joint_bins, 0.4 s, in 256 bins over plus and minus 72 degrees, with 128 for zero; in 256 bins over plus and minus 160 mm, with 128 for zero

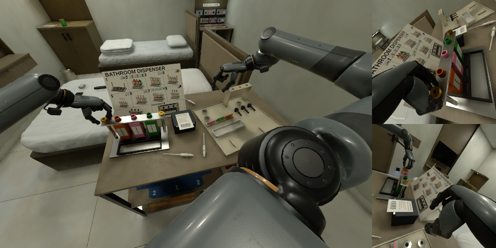R joints 107 132 -109 102 147 -60 -53, 432 -501 242, 16 30 -94, 82 48 29, 19, tips 17 22 124, 26 72 125, 6 44 75, -13 40 67. L joints 81 41 -68 75 108 -61 -34, 654 7 162, -1 1 -100, -18 98 1, 31, tips 16 -23 123, 26 -70 125, 6 -69 125, -13 -41 58. Torso joints 610. Base. Head -38 48. Camera 112 -48 563, 53 -41 -74, -62 -79 0

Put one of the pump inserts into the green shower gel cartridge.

128 128 128 128 128 128 128 51 128 128 128 128 128 128 128 128 128 128 128 128 133 141 107 160 73 147 235 83 128 127 128 128 128 128 128 129 128 128 129 132 129 128 128 128 128 128
